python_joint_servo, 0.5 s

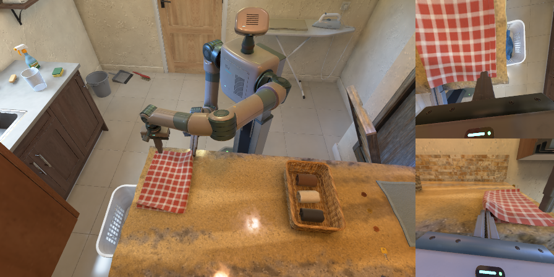R joints 3 -1 -33 131 -164 57 -3, 517 119 21, 67 71 -21, 70 -70 -14, 3. L joints 103 12 -109 84 -75 76 -66, 643 8 46, 0 0 -100, 72 -70 0, 0. Torso joints 845. Camera 903 728 1013, -40 -50 -77, -77 63 -1
right.servo_j([0.053, -0.023, -0.577, 2.286, -2.861, 1.001, -0.057])
right.gripper.move(0.003)
left.servo_j([1.805, 0.213, -1.896, 1.468, -1.307, 1.331, -1.157])
left.gripper.move(0.000)
torso.move(0.845)

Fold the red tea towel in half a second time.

right.gripper.move(0.006)
left.servo_j([1.782, 0.216, -1.927, 1.484, -1.329, 1.288, -1.145])
